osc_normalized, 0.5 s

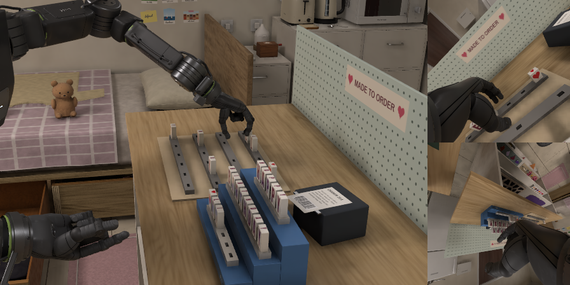R 453 -296 225, 94 23 25, 2 70 -71, 29, tips 12 11 104, 12 68 105, 5 37 62, -9 34 56, -18 33 50. L 577 402 103, 14 4 -99, -95 -28 -15, 36, tips 12 -15 105, 20 -64 105, 5 -64 105, -8 -34 55, -18 -33 50. Base. Camera 650 -930 627, -9 92 -38, 99 10 1

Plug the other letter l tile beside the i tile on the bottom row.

[0.000, 0.000, 0.000, 0.000, 0.000, 0.000, 0.28, 0.000, 0.000, 0.000, 0.000, 0.000, 0.000, 0.000, 0.000, 0.000, 0.000, 0.000, 0.000, 0.000, 0.000, 0.000, 0.200, 0.446, -0.116, 0.017, -0.038, -0.007, 0.10, 0.000, 0.000, 0.000, 0.000, 0.000, 0.000, 0.000, 0.000, 0.000, 0.000, 0.000, 0.000, 0.000, 0.000, 0.000, 0.000, 0.000, 0.000]
